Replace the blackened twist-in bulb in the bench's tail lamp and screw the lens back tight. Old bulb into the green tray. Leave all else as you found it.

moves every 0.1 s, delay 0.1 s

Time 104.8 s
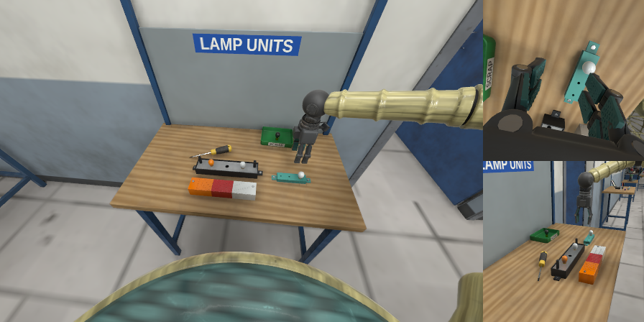C548 R561633386500600501495501400062e653543315

R505512478
R502507489
hold
hold
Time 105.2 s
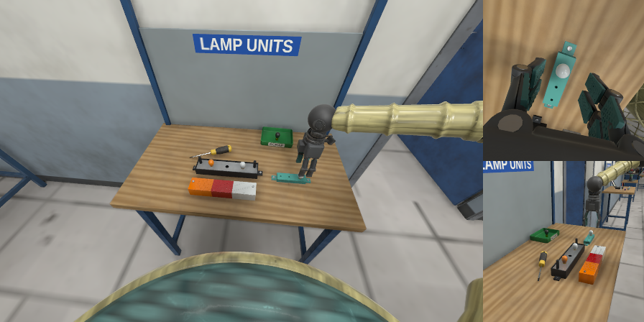C548 R563638376500600500495500400062e658544310

hold
R500507501500500501478
R501515502e501510502
R502519502e499510504
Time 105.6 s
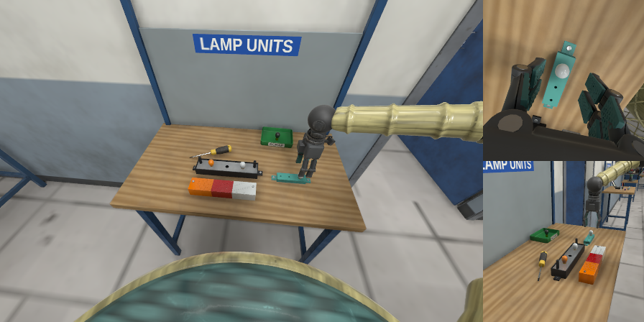C548 R563640376500600500495500400056e658546310

R501519501e499509504
R500517500e499509504
R499514500e498506504
R499509500e498503503
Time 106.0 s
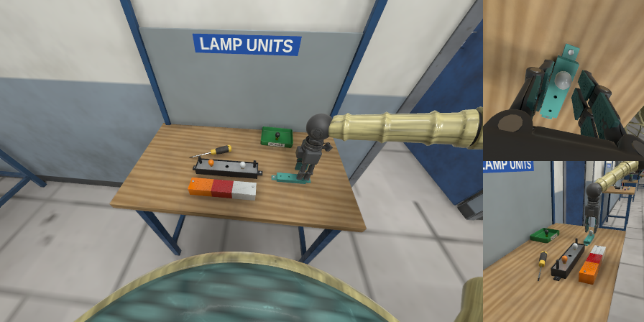C548 R564648377499600500495500400040e658549312

Re501502500
hold
R500499499500500500477
hold
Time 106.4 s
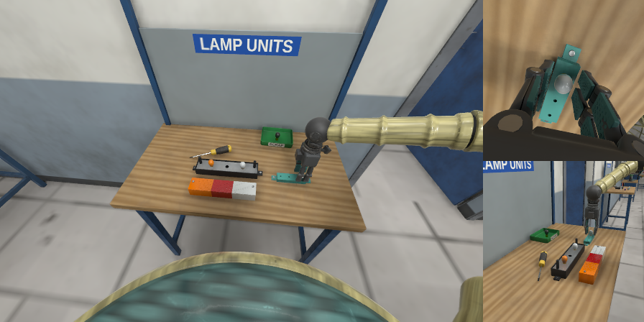C548 R564650377499600500495500400040e657550312

hold
hold
hold
R499500500500500500493
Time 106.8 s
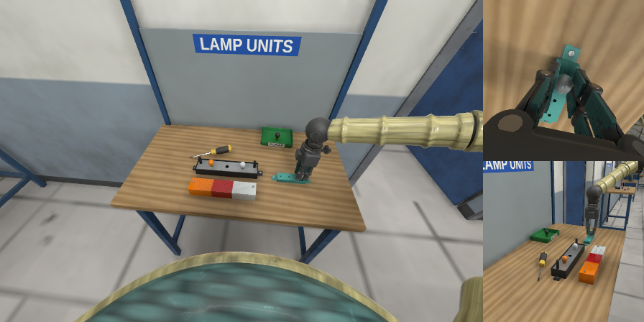C548 R564650377499600500495500400022e658550312

R499500500500500500504
hold
R500500500
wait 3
R500493500500500499500
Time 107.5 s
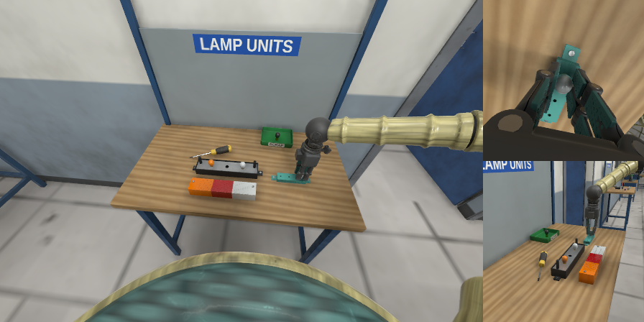C548 R564650377499600500495500400022e658550312

R500485500
R499478500
R497474500e501492496
R490469501
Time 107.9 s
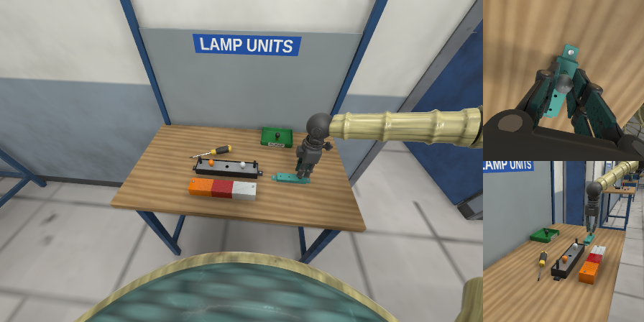C548 R564642377500600500495500400022e658546311

R480469503
R464479506e476485523
R450492508e466491535
R444500509e461495539
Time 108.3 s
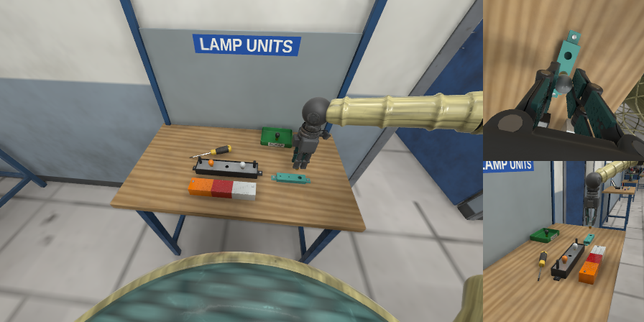C548 R552632379500600500495500400022e648540320

R444501509500501500500e460496537
R446499509e460496534
R445499508e459497532
R444500509e456498531
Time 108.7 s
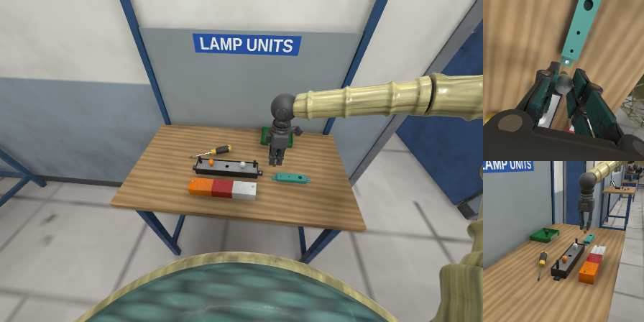C548 R528632382501600499494499400022e629538335

R445501509e456499528
R445500509e454499526
R445499509e453500524
R446499509e453501522
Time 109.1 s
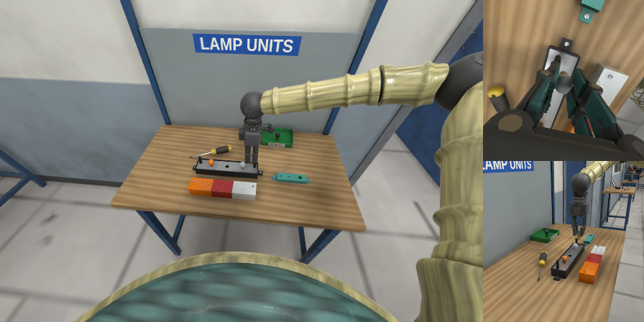C548 R503632386501600499494499400022e608537347

R449502508e455503519
R462509506e466507514
R477516504e479511510
R491520502e491512506
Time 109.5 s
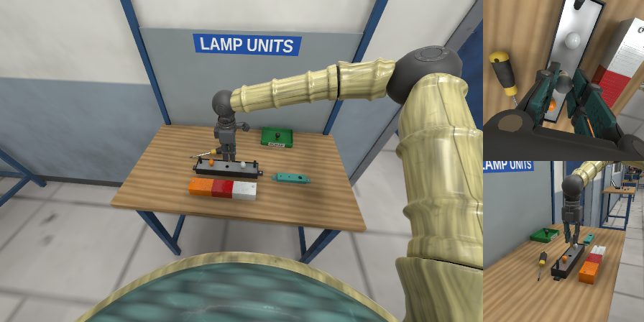C548 R484634388501600499494499400022e593540354

R499520500e496511504
R501512499
hold
hold
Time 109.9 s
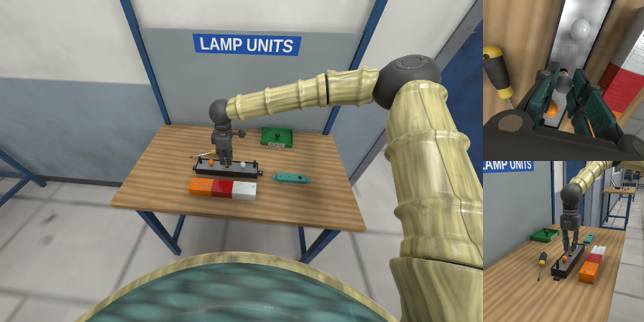C548 R482641389500600500494500400022e591543355

hold
hold
hold
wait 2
R501500501
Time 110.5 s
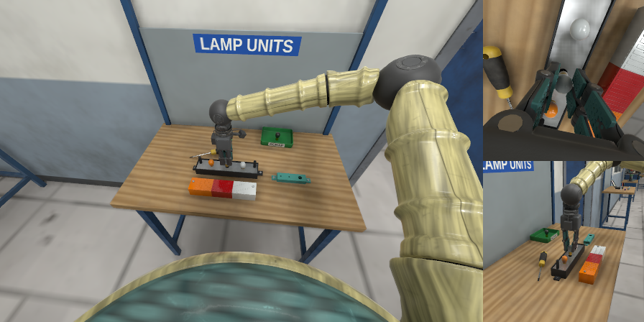C548 R482641389500600500494500400022e592543355

hold
hold
R499500499
R499501499
R499503499
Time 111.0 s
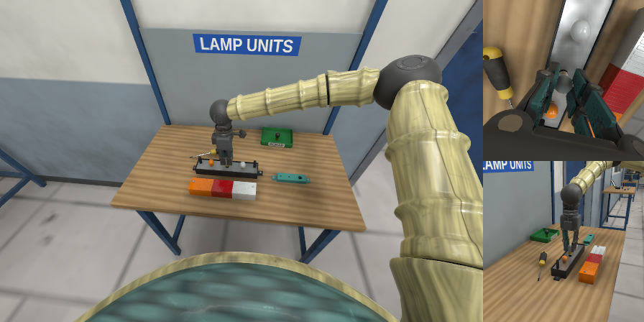C548 R483641389500600500494500400022e592543355

R500505499
R500505499
R499505499
R499506499
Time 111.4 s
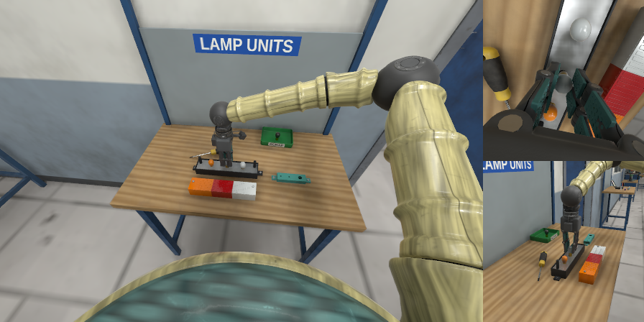C548 R483643389500600500494500400022e591544355

R500507499500500500500
R500506499
R500505499e502507501
R499505499
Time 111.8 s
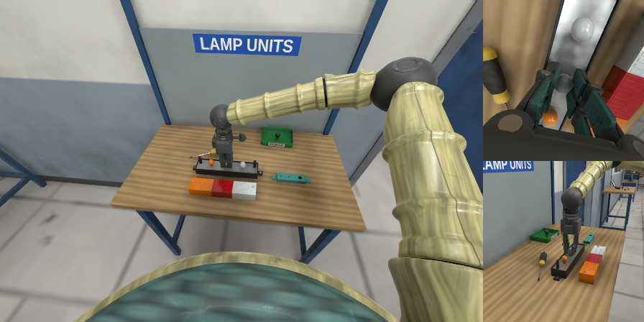C548 R483646389500600501494501400022e591546356

R500500500500500500500
R499500499
hold
hold
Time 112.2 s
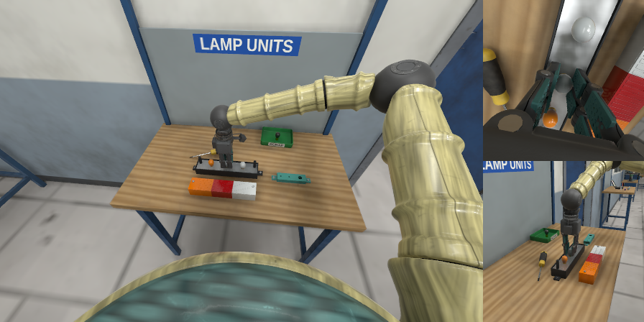C548 R483646389500600500494500400022e591546356

hold
hold
R499500498499513501500
R499500498499527501500
R499500498500532501500e499494499
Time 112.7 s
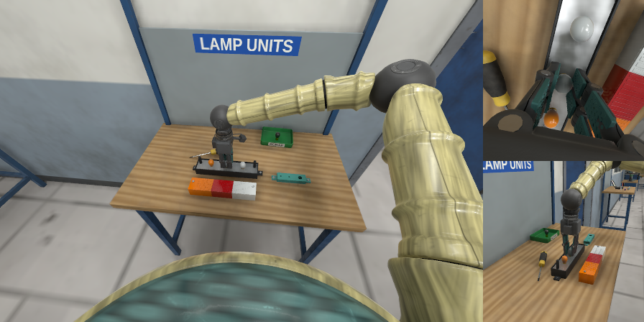C548 R483646389500600500480500402022e590544355

R499500498500534500500
R499500498499535501500e498494499
R499500498500534501500e498495499
R499500499500534500500
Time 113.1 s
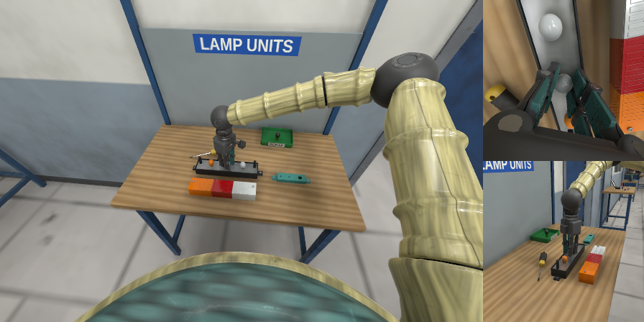C548 R483646389499600500435500424022e589541355

R499500499500534500500e496495500
R499499499500534500500
R499499499500534501500
R499499499500532500500e496493499
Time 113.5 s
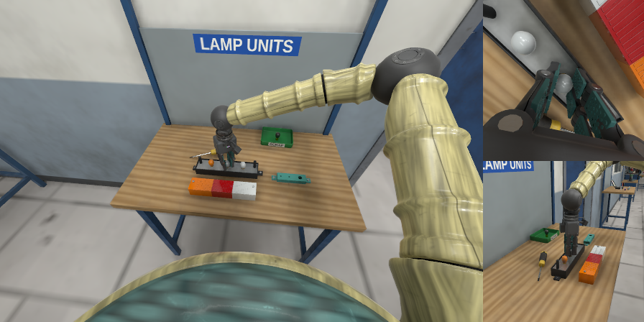C548 R483647389500600500408500460022e588539355

R499498499500528500500
R499496499500517501500
R500494498
R500493498500502500500
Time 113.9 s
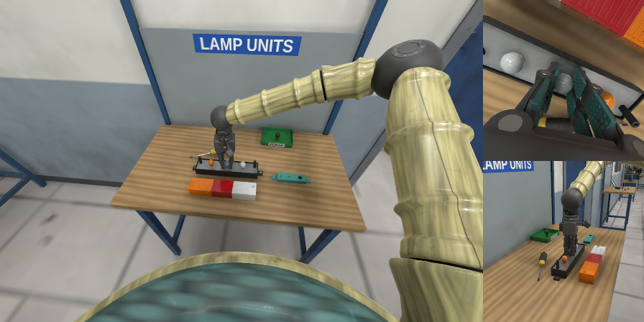C548 R483646388499600501400499498022e587536354

hold
hold
R499496498500499500500
R499498498500498500518
